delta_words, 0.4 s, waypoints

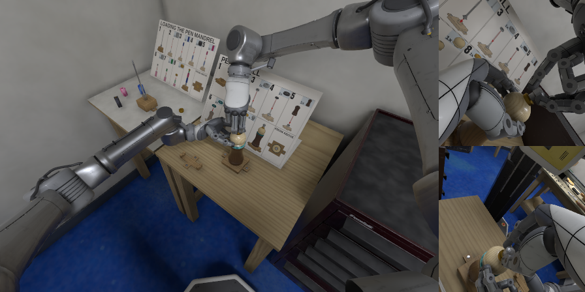R 61 428 443, 1 100 0, -19 1 -98, 10, tips 16 37 134, 26 64 135, 7 63 135, -11 45 61. L 58 481 447, 81 2 -58, -58 0 -81, 47, tips 13 -18 134, 26 -81 136, 7 -81 135, -11 -47 60. Base. Camera 625, 0 76 65, 100 0 0

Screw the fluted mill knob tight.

R right 1 away 1 cw 50 tipleft 1 close 10t501520493i498489496m499493497r500502500 L right 1 tipaway 0 close 15t502477496i498509498m499511497r500500500 B500500500
